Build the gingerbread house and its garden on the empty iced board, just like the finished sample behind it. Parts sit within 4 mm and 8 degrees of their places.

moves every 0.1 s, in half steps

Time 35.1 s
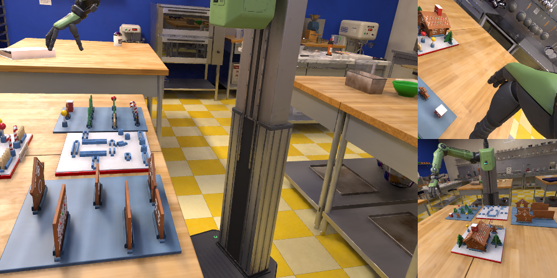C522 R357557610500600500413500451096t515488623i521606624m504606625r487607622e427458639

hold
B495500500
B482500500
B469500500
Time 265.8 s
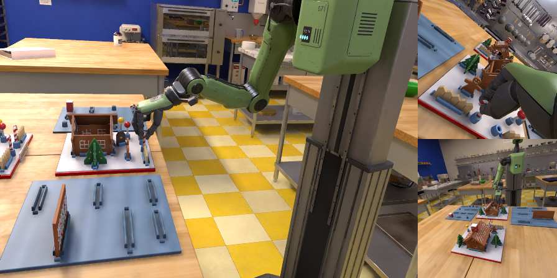C522 R454602499477597500405478476002t514534625i523551626m506552626r489543556e544579550

Rt500497500i500505501m500504500
Rt501496500m500505500
Rt501490499i499512499m500512499r500498504
Rt500494500i500510499m500510500r501497506
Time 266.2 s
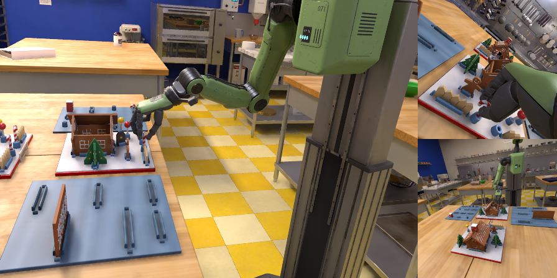C522 R454602499477597500405478476016t515528625i523557627m506561625r489542558e544579550

Rt500498500i500511499r501498507
Ri501506500r500499506
Ri501503500r500500504
Rr500500503
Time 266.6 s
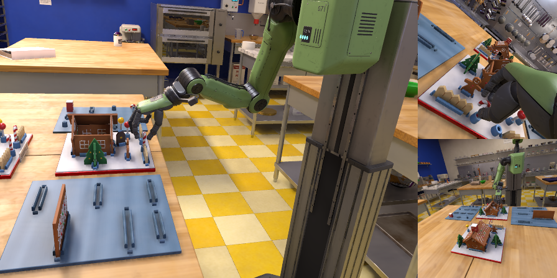C522 R454602499477597500405478476022t515528625i524565626m506565626r490540565e544579550

R500496500
R500484498
R500466498502502500500
R497446493500504500500
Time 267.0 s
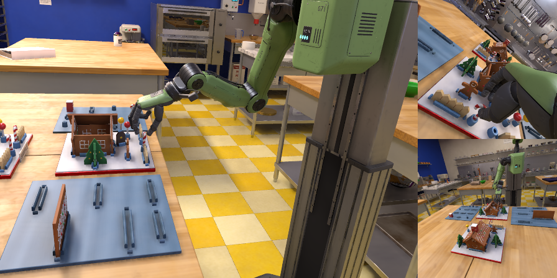C522 R454597499477597501405478477022t515528625i524565625m506565626r490541566e543579550

R493434484500506500500
R487434473496506499500
R479444461493506496500
R472466448487506493500
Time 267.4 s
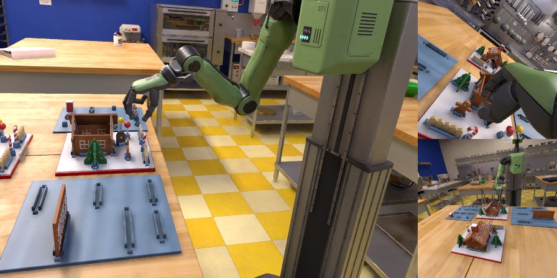C522 R451584492479598497404478482022t515528625i524565625m506565626r490541566e534580542

R464488434483506491500
R458502423480504488500
R454506414478504488500
R452508411478504489500
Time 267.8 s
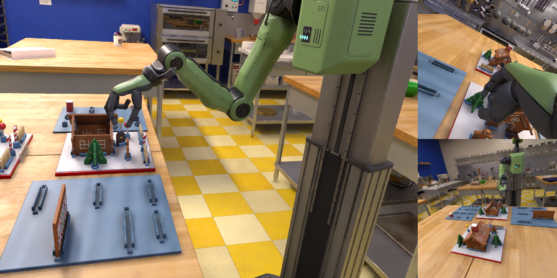C522 R442585475487598483402485488022t515528625i524565625m506565626r490541566e526579523

R452508411478504489500
R452508411480504488500
R454508412482504488500
R453510409483502491500
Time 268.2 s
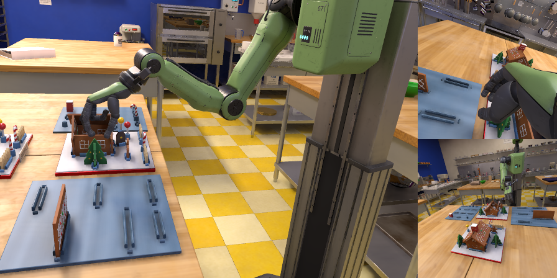C522 R432587455495595470401493493022t515528625i524565625m506565626r490541566e518574507

R453510409485500493500
R452508411487500493500
R456508414489500494500
R458508421491500494500
